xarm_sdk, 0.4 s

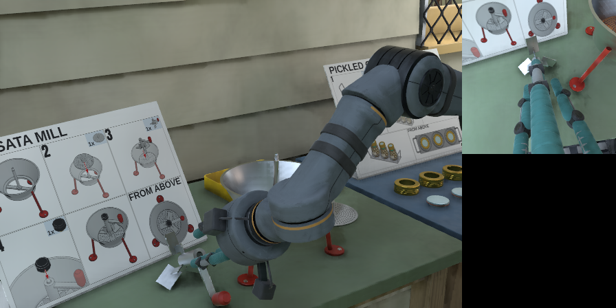R 316 604 102, 83 0 -56, 33 -81 49, 42. Base. Camera -533 1088 616, 80 -50 -34, -53 -85 0
arm.set_servo_cartesian([316.1, 603.8, 101.6, 139.1, -41.9, 52.4])
arm.set_gripper_position(277)
base.move(0.0, 0.0, 0.0)

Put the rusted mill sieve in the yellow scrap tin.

arm.set_servo_cartesian([316.2, 564.5, 173.4, 154.4, -30.2, 43.2])
base.move(-0.1, 0.0, 0.0)
